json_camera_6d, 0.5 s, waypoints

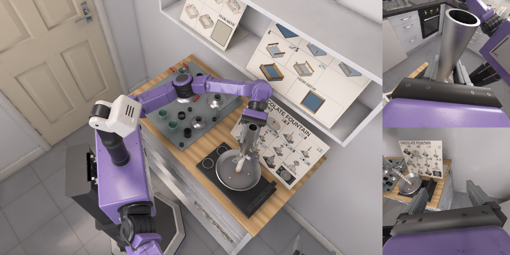R 386 376 870, 39 -36 85, 89 39 -24, 94. L 219 54 1073, -26 96 -11, -96 -24 14, 37. Base. Camera 1325, 0 -53 -85
{"right": {"position": [0.386, 0.376, 0.870], "rotation": [0.242, -0.849, -0.469, 0.889, 0.388, -0.243], "gripper": 0.094}, "left": {"position": [0.219, 0.054, 1.073], "rotation": [-0.112, -0.139, -0.984, -0.959, -0.243, 0.143], "gripper": 0.037}, "base": [0.000, 0.000, 0.000]}

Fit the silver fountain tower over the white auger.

{"right": {"position": [0.386, 0.376, 0.870], "rotation": [0.242, -0.849, -0.469, 0.889, 0.388, -0.244], "gripper": 0.094}, "left": {"position": [0.219, 0.127, 1.191], "rotation": [-0.112, -0.140, -0.984, -0.959, -0.242, 0.144], "gripper": 0.001}, "base": [0.000, 0.000, 0.000]}
